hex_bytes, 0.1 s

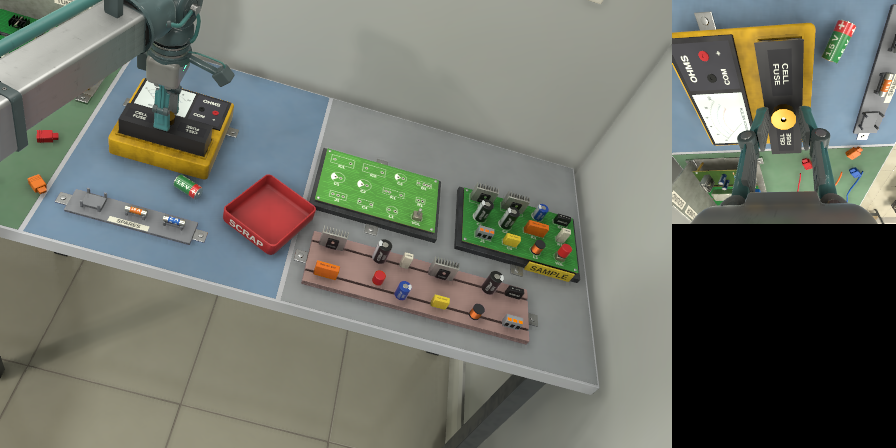R -114 799 866, 0 100 0, -18 0 -98, 34. Camera 895, 18 75 64, 97 -23 0

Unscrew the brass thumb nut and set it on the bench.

800800800800801A86A4B
